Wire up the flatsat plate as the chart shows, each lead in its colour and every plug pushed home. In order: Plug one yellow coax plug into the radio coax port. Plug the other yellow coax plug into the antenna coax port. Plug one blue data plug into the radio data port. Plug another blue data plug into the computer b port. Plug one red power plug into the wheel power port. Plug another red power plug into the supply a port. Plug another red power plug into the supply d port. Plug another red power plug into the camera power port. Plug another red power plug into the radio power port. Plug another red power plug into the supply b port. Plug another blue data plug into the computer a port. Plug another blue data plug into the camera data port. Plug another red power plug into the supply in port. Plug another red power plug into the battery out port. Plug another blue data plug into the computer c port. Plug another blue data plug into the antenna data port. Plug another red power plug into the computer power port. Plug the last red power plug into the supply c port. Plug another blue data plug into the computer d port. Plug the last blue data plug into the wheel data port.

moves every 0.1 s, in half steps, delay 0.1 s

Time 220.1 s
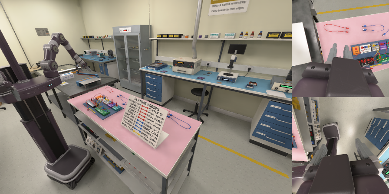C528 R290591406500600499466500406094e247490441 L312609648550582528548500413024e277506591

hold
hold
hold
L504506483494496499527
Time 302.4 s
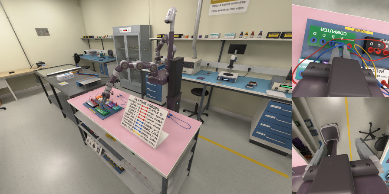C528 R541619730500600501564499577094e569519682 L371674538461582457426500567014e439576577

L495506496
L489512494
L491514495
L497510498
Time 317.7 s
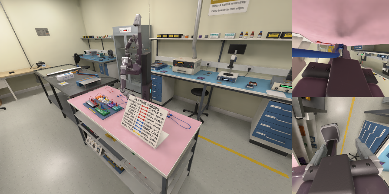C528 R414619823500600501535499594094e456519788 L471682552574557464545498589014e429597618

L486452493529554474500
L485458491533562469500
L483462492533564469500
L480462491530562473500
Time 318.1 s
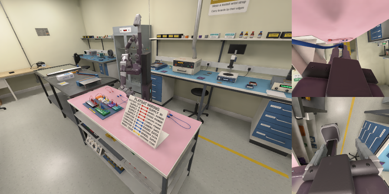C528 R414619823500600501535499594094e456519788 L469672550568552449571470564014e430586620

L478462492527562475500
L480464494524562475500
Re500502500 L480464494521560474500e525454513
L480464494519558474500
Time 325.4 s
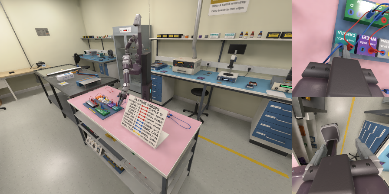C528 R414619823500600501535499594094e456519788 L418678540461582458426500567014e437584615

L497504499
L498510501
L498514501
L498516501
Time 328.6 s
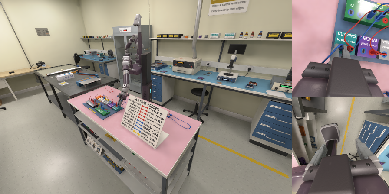C528 R414619823500600501535499594094e456519788 L417680539461581457426500567014e437586615

L499520503
L499518503
L499514503
hold
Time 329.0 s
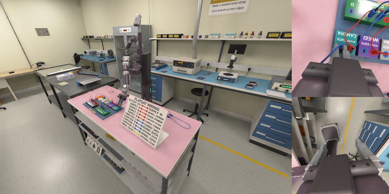C528 R414619823500600500535500594094e456519788 L417681539460581457426500568014e437588615

hold
L499508503
L499502503502498496514
L499502503501500497512
L499502503502500499500
hold
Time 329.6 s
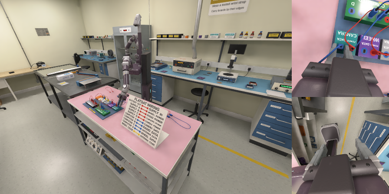C528 R414619823500600501535499594094e456519788 L417682539461581457426501567026e437588615

L500494504
L503486508
L508476512
L515462519e511462514
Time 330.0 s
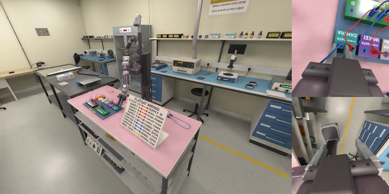C528 R414619823500600501535499594094e456519788 L417681540461582457426500567026e437586615

L522452526e514454522
Re500502500 L527444530e516442521
L526442533
L526444533
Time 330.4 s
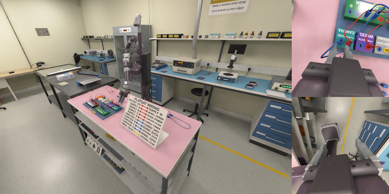C528 R414619823500600501535499594094e456519788 L422672544462582457426501567026e439576619

L524448530
L517460522
L511474514
L505488508
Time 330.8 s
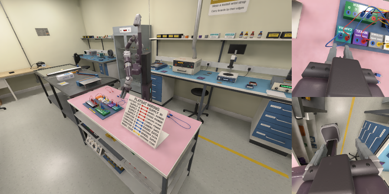C528 R414619823500600501535499594094e456519788 L427661550462582457426500567026e442565623

hold
L499496503
hold
hold
hold
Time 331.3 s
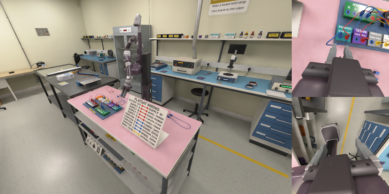C528 R414619823500600501535499594094e456519788 L428660551462582457426500567026e443564623

B500500497
B500500488
B500501474
B500501460
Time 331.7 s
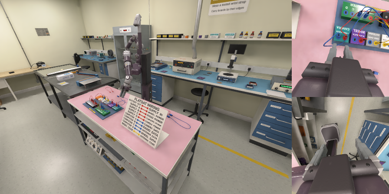C528 R416619824500600501537499593094e457519788 L423660552460582458428500569026e441564624

B500501449
B500502439
B500502431
B500502426
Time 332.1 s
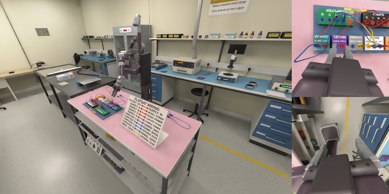C528 R431619830500600501551499586094e465519787 L395660559454582465440500580026e426564627

B501502424
B501502425
B500502428
B500502434
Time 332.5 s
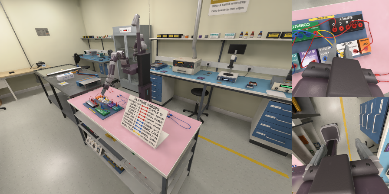C528 R453619833500600501569499572094e477519785 L358660578448582476459500591026e403563637

B500502442
B500501453
B500501465
B500500479
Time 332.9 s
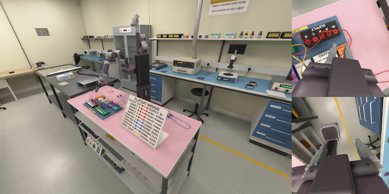C528 R469619833500600501580499561094e486519781 L335660596445582485474500596026e387563648

hold
hold
hold
hold
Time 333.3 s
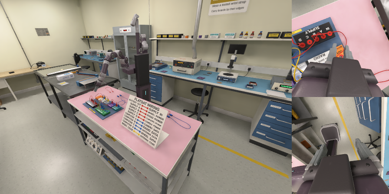C528 R472619833500600501581499559094e488519780 L332660599444582486476500597026e385563651

hold
hold
hold
L506496511501500503526
L511496520501500507500
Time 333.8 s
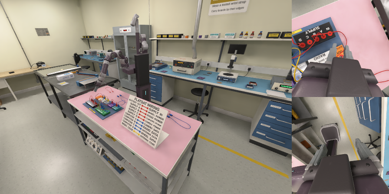C528 R472619833500600501581499559094e488519780 L332660599444582486476500597026e385563651

L518498534502498512500
L526498546501498513500
L532500553497496512500
L533502555493494510500
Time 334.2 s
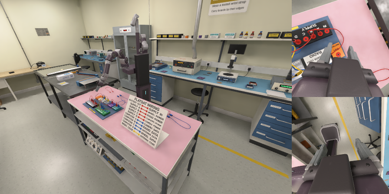C528 R472619833500600501581499559094e488519780 L335660605439578486475498597052e388562654

L535502556491492505500
L535504554489492500500
L536504553484494491500
L538506553480496485500
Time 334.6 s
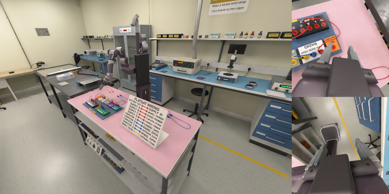C528 R472619833500600501581499559094e488519780 L343661616436574478470503595052e393559662

L540506554477500477500
L539508556476504470500
L537510555476510464500
L534512554476516459500
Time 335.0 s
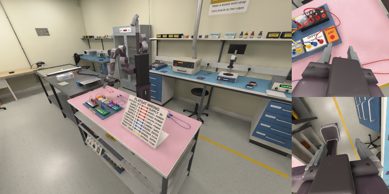C528 R472619833500600501581499559094e488519780 L351662628448578465471523593052e396557678

L529510549479518458500
L523510543483520462500
Re500502500 L520510539485522463500e470478504
L525508543482528455500
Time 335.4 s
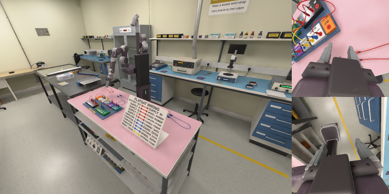C528 R472619833500600501581499559094e488519780 L357665638466584457491542590052e396556689

L533510549479534443500
L538512553476540433500
L537510555476544429500
L535508554480548426500
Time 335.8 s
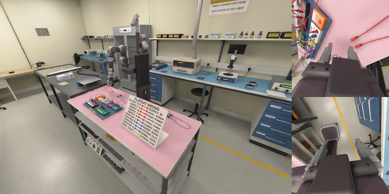C528 R472619833500600501581500559094e488519780 L363667649488586450531551580052e382551688

L534508554480550424500
L531506550478552423500
L524506545478548423500
L506506527480530435500
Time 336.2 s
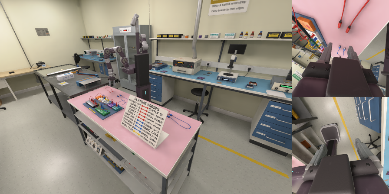C528 R472619833500600501581500559094e488519780 L371669660513576437579530553052e361556697

L489510511482512451500
L479520493487494468500
L479528482493484482500
L486532481497486492500
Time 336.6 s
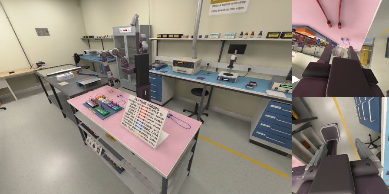C528 R472619833500600500581500559094e488519780 L369672664532559426591503542052e348569707

L497530486501494498500
L503518493
L503508497499500502500
hold
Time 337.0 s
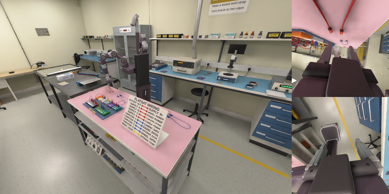C528 R472619833500600501581499559094e488519780 L368678660540557428588499548052e345576703

hold
hold
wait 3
L501500498
hold
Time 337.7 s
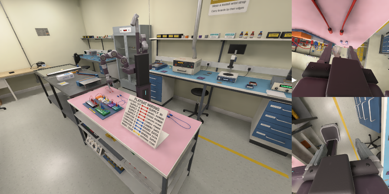C528 R472619833500600501581499559094e488519780 L368678660539557428588500548052e345577703

hold
L502498501
L502500501500500500473
L503510497500496500500
L506522492500494500500
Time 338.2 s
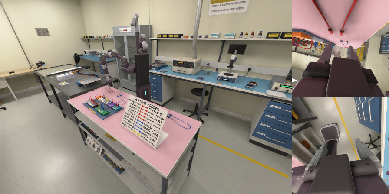C528 R472619833500600501581499559094e488519780 L368679660539557428588500548040e345577702

L507536488500492500500
L507546488502492501500
L508542492
L506530496
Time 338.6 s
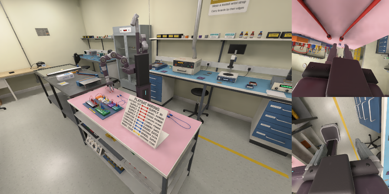C528 R472619833500600501581500559094e488519780 L369686657543557430585500553025e344585699

L503518499499500502500
L502510501
hold
hold
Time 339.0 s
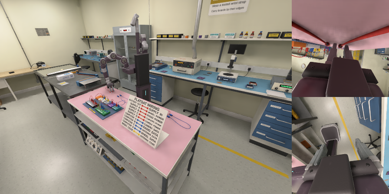C528 R472619833500600501581499559094e488519780 L369691657544557431585500553025e344589698

hold
L503500499
L503498499503500499475
hold
hold
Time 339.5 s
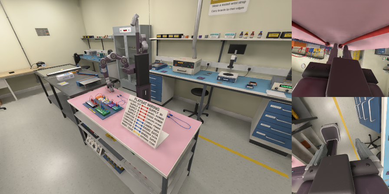C528 R472619833500600501581499559094e488519780 L369691657544557431585500553012e344589698

L503498499
L503496499
L502486501
L502474501499500502500
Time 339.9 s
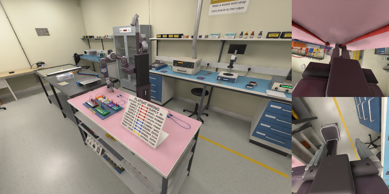C528 R472619833500600501581499559094e488519780 L370691656544558431585500553011e344589697

L501454498498496504500
L499436493498488510500
L490426483496474524500
L481422472492460540500
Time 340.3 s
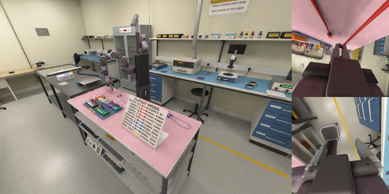C528 R472619833500600501581499559094e488519780 L369682656544559432583503556011e345579696

L475418461489448552500
L470420454486442559500
L464428447484440563500
L459442443484440563500
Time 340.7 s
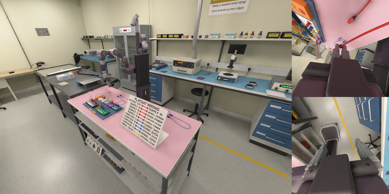C528 R472619833500600501581499559094e488519780 L364665648542571443552533579011e354558688

L452464434483442560500
L446484423485442556500
L441494414485444556500
L439500413485446556500
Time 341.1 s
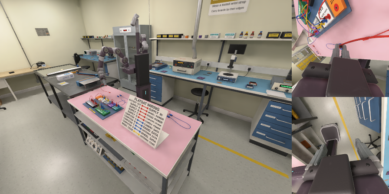C528 R472619833500600500581500559094e488519780 L354657634531581451494554584011e362549681

L439502413485450555500
L439500413485452555500
L439500413487454555500
Re500498500 L438502410488456554500e509542465
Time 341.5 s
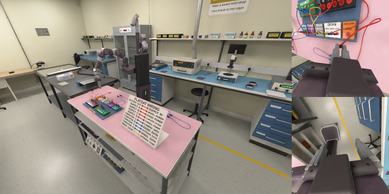C528 R472619833500600501581500559094e488519780 L341657615517586452443548566011e364554671

L438508410488458554500
L439514413489460552500
L443524419490464550500
L449536430492468544500
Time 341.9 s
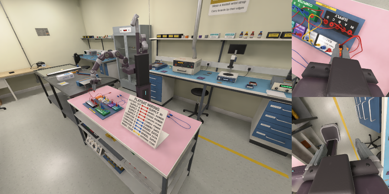C528 R472619833500600500581500559094e488519780 L328658595500586448411523539011e364564663

L465546450495478533500
L480552472496488520500
L491550490496496509500
L497538501
